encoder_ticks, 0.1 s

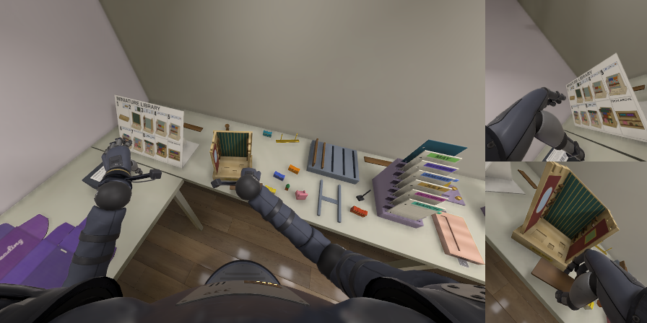R joints 17 7 -49 107 -15 -91 53, 468 -15 66, 4 -2 -100, 99 -10 5, 21, tips 15 21 124, 15 69 125, 7 45 62, -10 42 56, -22 41 51. L joints -12 26 8 130 -16 -53 42, 500 397 215, 58 27 -77, -69 -32 -64, 96, tips 15 12 123, 21 -106 124, 4 -106 125, -13 -107 122, -28 -104 102. Torso joints 747. Base. Head 0 52. Camera 126 -1 671, 61 0 -79, 0 -100 0
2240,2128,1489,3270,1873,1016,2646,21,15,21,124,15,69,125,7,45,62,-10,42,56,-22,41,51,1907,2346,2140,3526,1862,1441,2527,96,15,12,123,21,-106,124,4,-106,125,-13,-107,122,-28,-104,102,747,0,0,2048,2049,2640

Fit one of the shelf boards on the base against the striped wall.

2279,2060,1466,3183,1860,1037,2655,6,16,34,122,17,57,123,7,45,62,-11,42,56,-21,41,52,1908,2347,2139,3527,1863,1439,2526,96,15,12,123,21,-106,124,4,-106,125,-13,-107,122,-28,-104,102,746,0,0,2048,2049,2640
